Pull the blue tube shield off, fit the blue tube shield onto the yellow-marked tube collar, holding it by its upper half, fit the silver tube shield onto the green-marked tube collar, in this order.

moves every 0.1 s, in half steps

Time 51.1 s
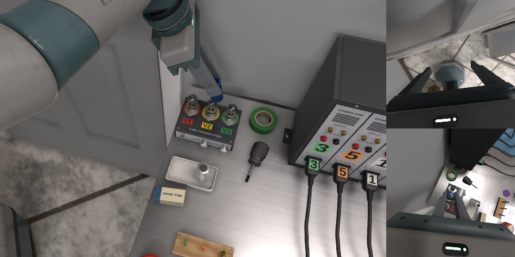C560 R514628349543590499500499400024e446546276 L360589394499600500591500459128e281545416

R495506498499500527500
R496510500500500533500
R495514503501500530500
R494522501500500520500
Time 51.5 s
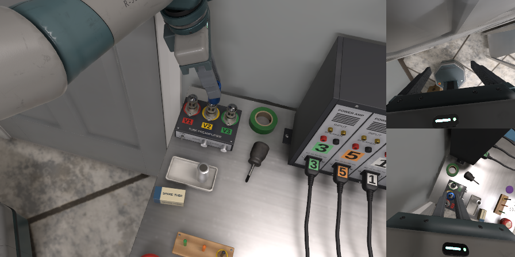C560 R514630349530595499500499400024e446546281 L360589394499600500591500459128e281545416

R493528499
R495534498
R497534497
R497534499
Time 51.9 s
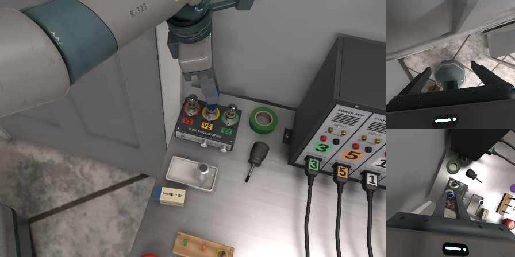C560 R514636349526597499500499400024e445548285 L360589394500600500591500459128e281545416

R497532499
R497530499
R497530497
R497528497
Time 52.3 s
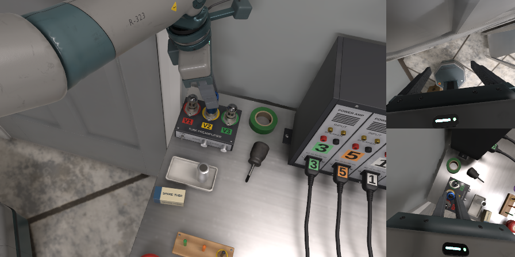C560 R514640349526597499500499400024e443550287 L359589394500600500591500459128e281545416

R497530497
R497526497
R497516497
hold
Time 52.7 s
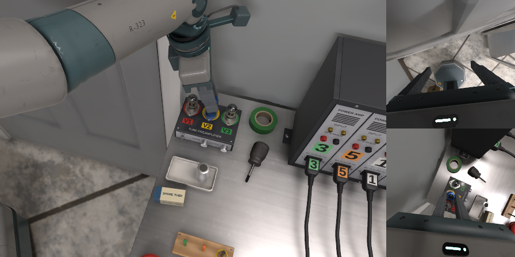C560 R514643349526597499500499400024e442552288 L360589394500600500591500459128e281545416

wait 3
R497502497
R497498497
R497496497
Re502494508
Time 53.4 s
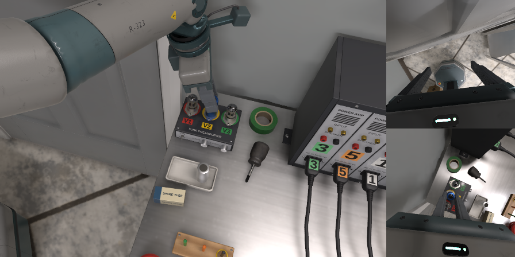C560 R514643349526597499500499400024e442552288 L360589394499600500591500459128e281545416

hold
hold
hold
hold
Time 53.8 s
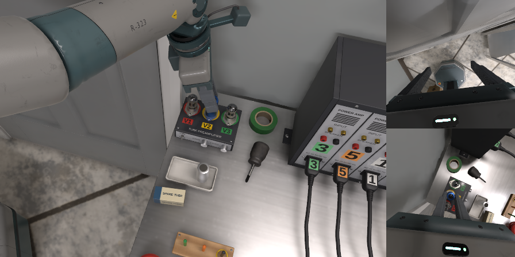C560 R514643349526597499500499400024e443551288 L360589394499600500591500459128e281545416

R497496497500500500510
R497496497500500500507
hold
hold
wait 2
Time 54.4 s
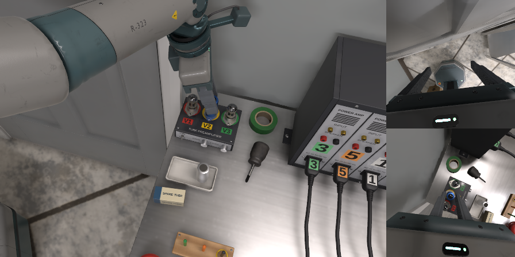C560 R514643349526597499500499400031e443551288 L360589394499600500591500459128e281545416

R496476500
R497454497
R495434485501500497500
R492430464500500496515
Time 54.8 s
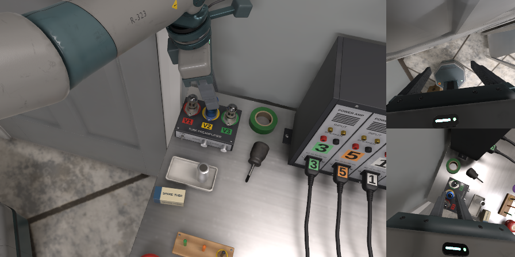C560 R514637348526596499500499400031e444549285 L360589394499600500591500459128e281545416

R489448428499500489500
R485470395501500484500
R481490368502500479500
R479500358503500477500
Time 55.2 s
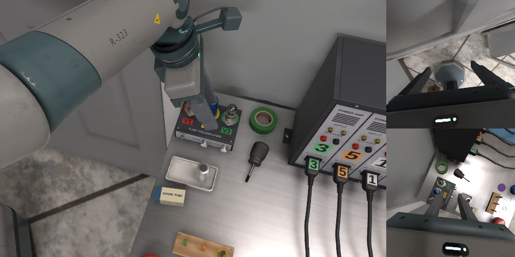C560 R512633333535594499500499400046e447543267 L360589394499600500591500459128e281545416

R479514369502500479500
R480526390501500484500
R485538425501500488500e498478457
R491540456
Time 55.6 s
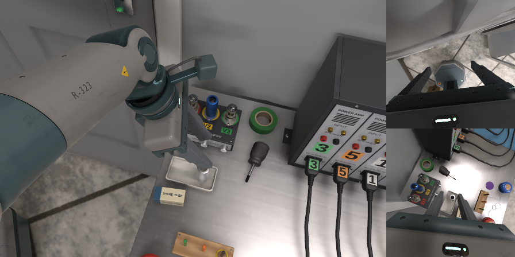C560 R510637317544590500500500400046e446535250 L359589394500600500591500459128e281545416

R494532478
R495520489
hold
hold
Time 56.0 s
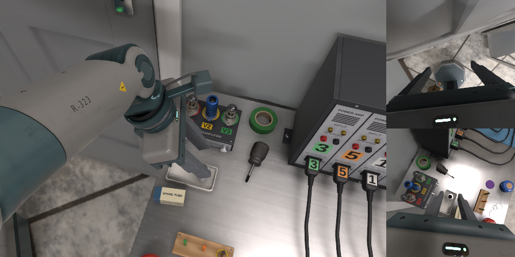C560 R510641315544590500500500400046e446535250 L360589394499600500591500459128e281545416

R497498499
hold
hold
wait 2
R499514498500500500494
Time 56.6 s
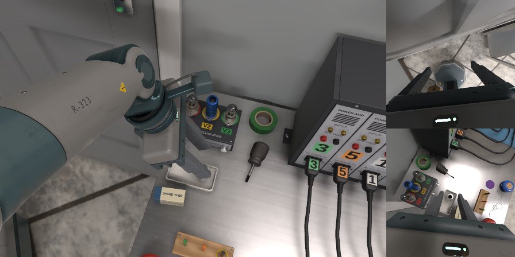C560 R510641315544590500500500400046e446535250 L360589394499600500591500459128e281545416

R499530498
R500544500
R500548500
R498546501
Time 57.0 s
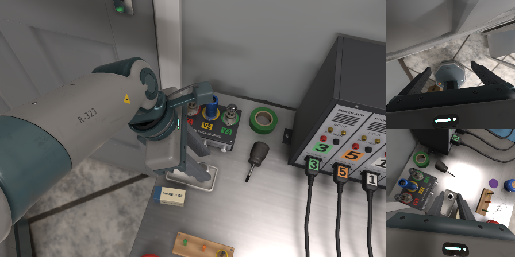C560 R510648315544590500500500400040e445540252 L360589394499600500591500459128e281545416

R497540499
R497526497
hold
R497504499
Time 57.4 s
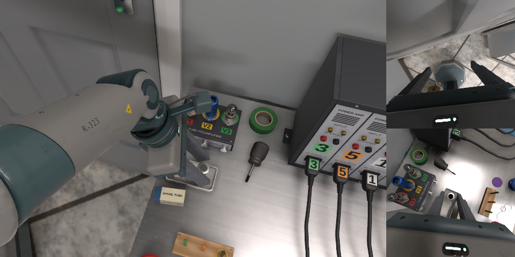C560 R510652315544590500500500400040e444544254 L360589394499600500591500459128e281545416

R497500499500500500460
hold
hold
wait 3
R497478499
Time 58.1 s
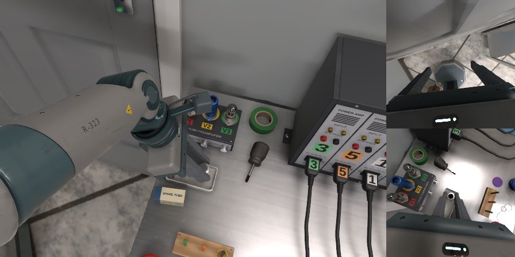C560 R510652315544590500500500400024e444544254 L360589394499600500591500459128e281545416

R497456499
R497424499
R498400501
R504384514
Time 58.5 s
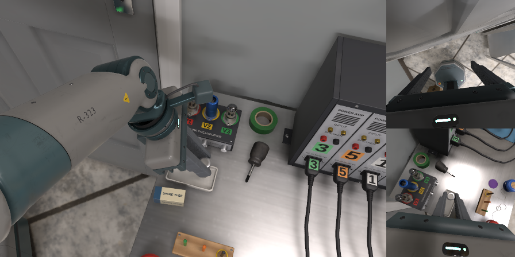C560 R510644315544590500500500400024e445538251 L360589394499600500591500459128e281545416

R512380532
R528400562
R541428589
R551460611
